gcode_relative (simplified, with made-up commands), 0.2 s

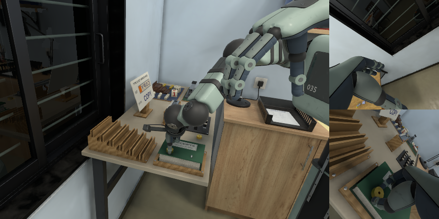R 511 -143 887, 0 0 -100, -30 -95 0, 11, tips 12 22 104, 13 55 105, 6 38 53, -9 36 47. L 493 243 1244, 0 0 -100, -100 0 0, 81, tips 13 10 103, 18 -89 104, 3 -89 105, -11 -90 102. Base. Camera 662 472 1315, -17 -90 -40, -98 15 8

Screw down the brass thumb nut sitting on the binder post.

T1 G91 G1 X-0.4 Y1.2 Z1.0 A0.1 B0.0 C-2.8 S10.9
T1 M100 (thumb) -0.3 -3.3 0.7
T1 M100 (index) 0.0 2.2 0.4
T2 G91 G1 X-0.2 Y0.3 Z0.0
